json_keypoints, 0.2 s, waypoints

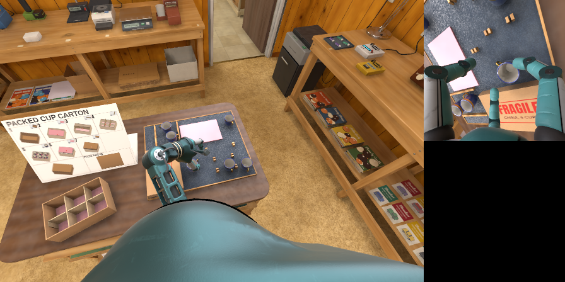R 493 -30 105, 21 -31 -93, -52 76 -38, 72, tips 0 -44 152, 38 22 152, -38 22 152. Base. Camera 99 -16 811, 54 -12 -83, -23 -97 0
{"arm": {"points": [467.7, 7.1, 216.1, 517.1, -65.4, 122.3, 469.2, 4.7, 87.6], "thumb": [0.0, -43.9, 152.2], "index": [38.2, 22.1, 152.0], "middle": [-38.5, 22.2, 152.2]}, "base": [0.0, 0.0, 0.000]}

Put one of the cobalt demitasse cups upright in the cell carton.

{"arm": {"points": [467.1, 8.6, 197.9, 516.3, -64.3, 104.3, 468.5, 5.9, 69.5], "thumb": [0.0, -44.0, 152.1], "index": [38.6, 22.0, 152.0], "middle": [-38.7, 22.1, 152.2]}}
